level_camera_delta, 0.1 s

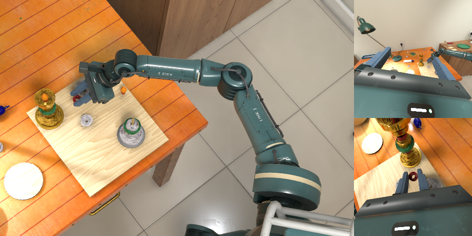R -104 1606 647, -64 73 -22, -33 0 95, 24. L 1 1193 133, -51 7 86, 83 29 47, 110. Base. Camera 1687, 11 93 35, 99 -12 0

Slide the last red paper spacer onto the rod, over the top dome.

R528473485499518500495 L500500500 B500500500
